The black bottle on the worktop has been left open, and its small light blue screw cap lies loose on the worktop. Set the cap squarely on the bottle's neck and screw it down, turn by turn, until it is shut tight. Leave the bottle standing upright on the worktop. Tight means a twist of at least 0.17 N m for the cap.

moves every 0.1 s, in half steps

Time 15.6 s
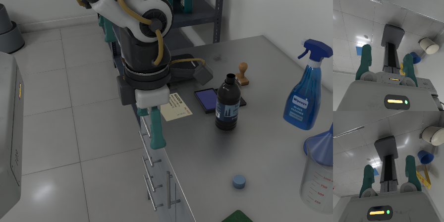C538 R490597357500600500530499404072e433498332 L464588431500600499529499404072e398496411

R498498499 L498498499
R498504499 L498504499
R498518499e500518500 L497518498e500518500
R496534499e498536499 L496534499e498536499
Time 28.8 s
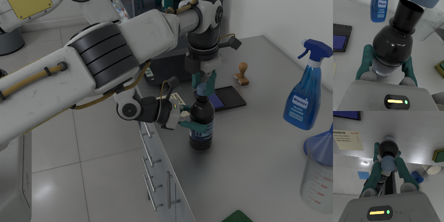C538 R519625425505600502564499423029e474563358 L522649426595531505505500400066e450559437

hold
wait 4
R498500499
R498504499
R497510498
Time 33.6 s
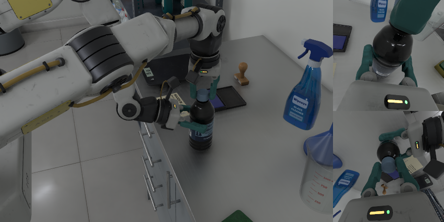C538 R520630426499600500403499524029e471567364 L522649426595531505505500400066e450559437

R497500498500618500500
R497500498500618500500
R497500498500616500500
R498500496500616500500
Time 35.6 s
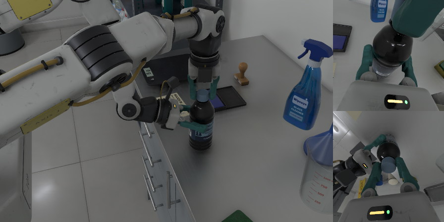C538 R520630425501600500600499496037e470567365 L522649426595530505505500400066e450559437

hold
hold
hold
R499498497500474500500
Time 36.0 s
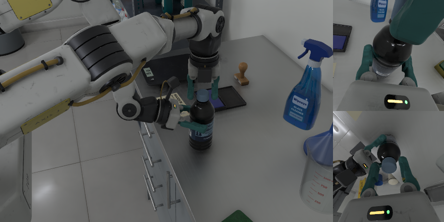C538 R520630425501600500600499496044e470567365 L522649426595530505505500400066e450559437

R499498497500430500500
R498498496500396500500
R498498496500386500500
R497498498500384500500
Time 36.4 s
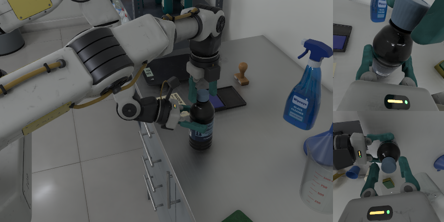C538 R520630425501600500583499556044e471568364 L522649426595530505505500400066e450559437

R497498498500384500500
R499498497500382500500
R499498497500382500500
R497498498500382500500
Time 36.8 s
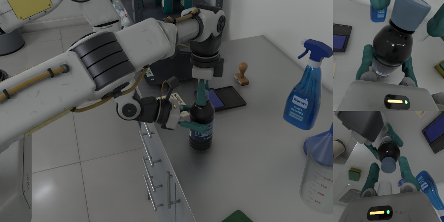C538 R520630426500600500514500599044e472569363 L522649426595530505505500400066e450559437

R497498498500384500500
R498498496500384500500
R499498497500382500500
R499498497502410501500
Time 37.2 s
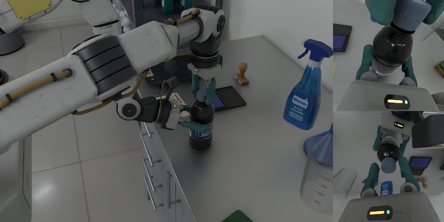C538 R520630426500600500435500576044e472570363 L522649426595531505505500400066e450559437

R497498498502454501500
hold
hold
R499500497500502500460
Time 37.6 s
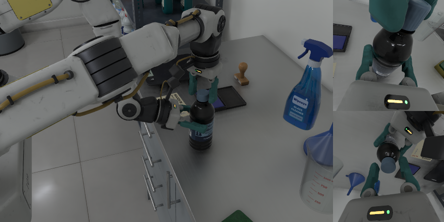C538 R520630426499600500421499562044e473570362 L522649426595530505505500400066e450559437

R499500497500500500460
R497498498500500500460
hold
R498498496500500500469
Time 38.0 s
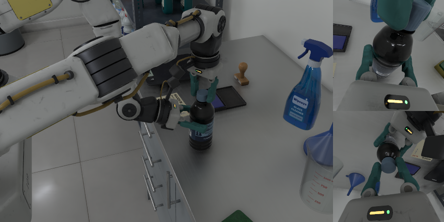C538 R520630426499600500421499562031e473570363 L522649426595530505505500400066e450559437

hold
R497498498500522500500
R497498498498562499500
R497498498498594499500
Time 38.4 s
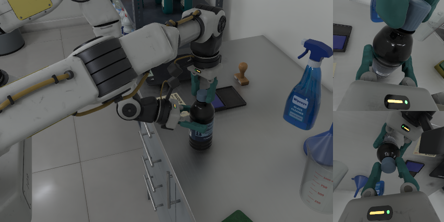C538 R520630426499600500435499576031e472570363 L522649426595530505505500400066e450559437

R498500496500602500500
R498500496500602500500
R498500496498604499500
R498500499498604499500
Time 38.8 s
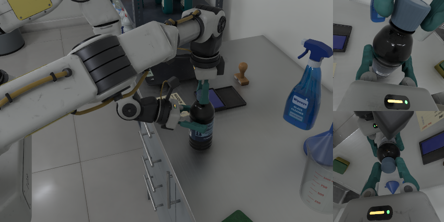C538 R520630426500600501503499600031e472570363 L522649426595531505505500400066e450559437

R499500497500604500500
R498500496500606500500
R499500497498606499500
R498500499498604499500
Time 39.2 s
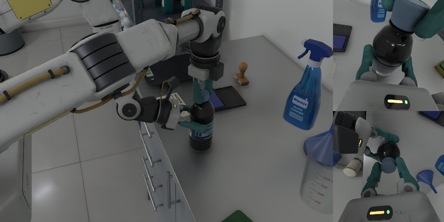C538 R520630426500600501570499571031e472569363 L522649426595531505505500400066e450559437

R497500498500604500500
R497500498500596500500e493496507
R497500498500586500500
R497500498500570500500
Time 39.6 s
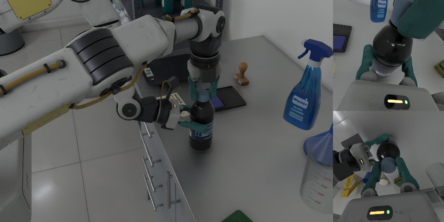C538 R520631425501600500599499511031e471568364 L522649426595530504505500400066e450559437

R497500498500554500500
R495500497501538503500
hold
R496500495500506500500
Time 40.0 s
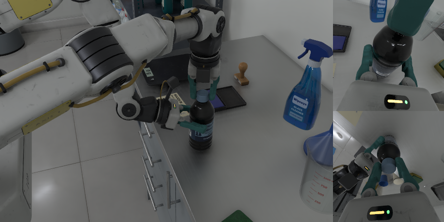C538 R520631426501600500599499485029e471568364 L522649426595530504504500400066e450559437

hold
hold
hold
R498498496499514502500
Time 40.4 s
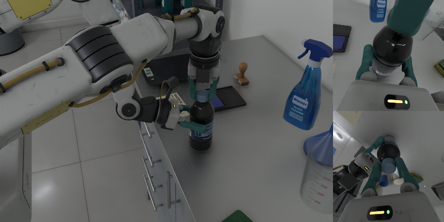C538 R520631425501600500599499484029e471567364 L522649426595530504504500400066e450559437

R498498496499526502500
R495498497500522500500
hold
hold
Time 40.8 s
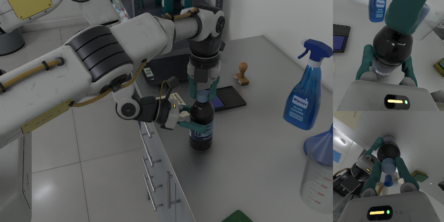C538 R520631425501600500597499474029e471567364 L522649426595530503503500400066e450559437

hold
R498500496499506502529 L500504500501494503514
hold
R497498498500504500500
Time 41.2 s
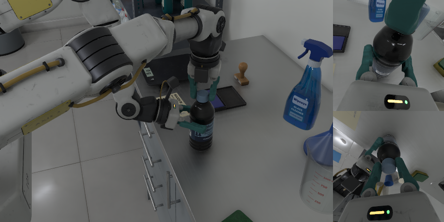C538 R520631425501600500596499473029e470568365 L522649426595530503503500400066e450559437

hold
R498498496
hold
R496492495 L493496500
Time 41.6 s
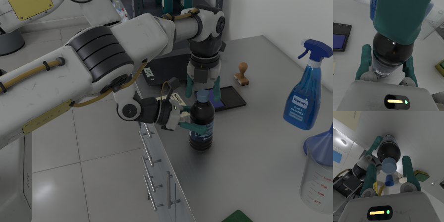C538 R520631425501600500596499472058e471567364 L522650426595531505505500400072e450559437

R496478495 L482494498
R494466494 L471494498
R491458492 L462494496
R484456485 L456494495
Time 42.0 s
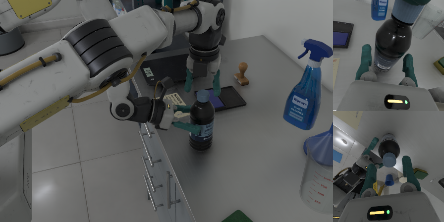C538 R519625425501600500596499472058e471563363 L517649426595531505505500400072e449557438

R476456477 L451492494e491494513
R469464470 L448492495
R469476468 L451492494
R473486468 L457494496
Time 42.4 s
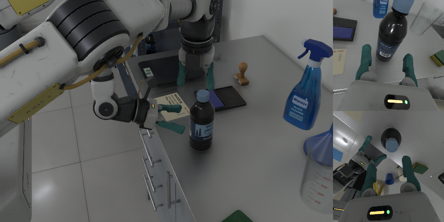C538 R514618420502600500596499472058e471551355 L507648425595531505505500400072e447555440

R477492473 L466494494
R484496480 L476494496
R490498489
hold
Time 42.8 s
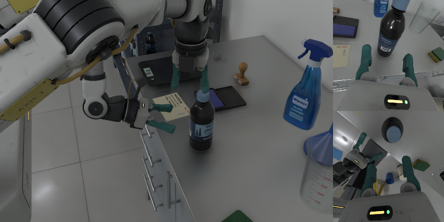C538 R511617416501600500596499472058e470546351 L502647425595531505505500400072e447554440

hold
hold
hold
hold
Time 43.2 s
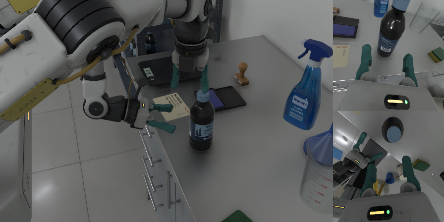C538 R511617416501600500596499472058e470546351 L502647425595531505505500400072e447554440

hold
hold
hold
hold
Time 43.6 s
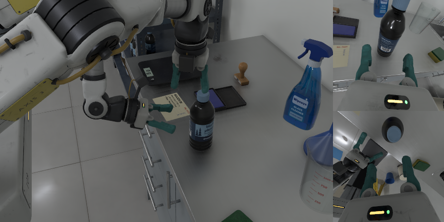C538 R511617416501600500596499472058e470546351 L502647425595531505505500400072e447554440

done
